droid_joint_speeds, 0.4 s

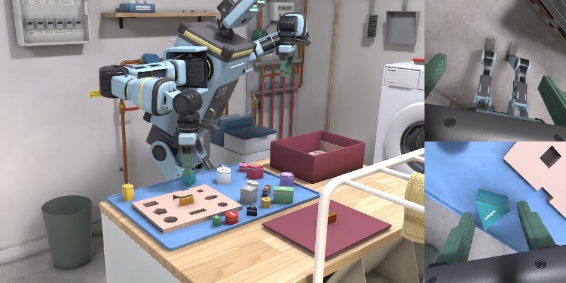R joints 116 119 -98 113 -93 84 -26, 223 -616 61, 0 0 -100, 36 -93 0, 51. L joints 139 38 -82 125 -62 97 -90, 342 129 271, 0 0 -100, 0 -100 0, 110. Torso joints 419. Base. Camera 792 -1782 535, -37 88 -29, 92 39 0

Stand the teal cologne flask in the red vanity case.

[-0.04, -0.02, -0.11, -0.02, -0.04, -0.14, 0.00, 0.53, 0.00, 0.00, 0.00, 0.00, 0.00, 0.00, 0.00, 0.00, 0.000, 0.000, 0.000, 0.000]
